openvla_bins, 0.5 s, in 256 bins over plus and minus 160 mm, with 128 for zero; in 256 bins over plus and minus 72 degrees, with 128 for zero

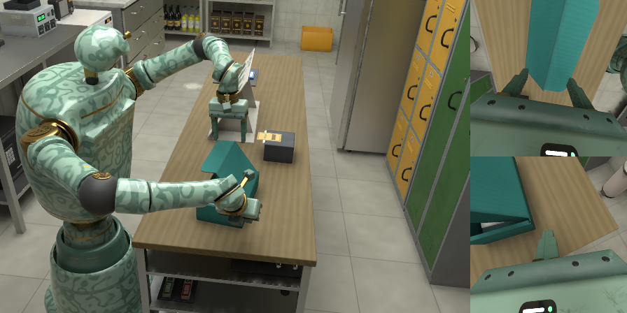R 38 177 1212, 29 43 85, 93 9 -36, 0. L -17 -60 1327, 3 88 48, -97 -10 24, 77. Base. Camera 858, 4 -85 -52

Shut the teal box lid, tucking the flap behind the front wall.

129 120 187 141 133 124 1 104 186 85 129 128 128 193 128 128 128
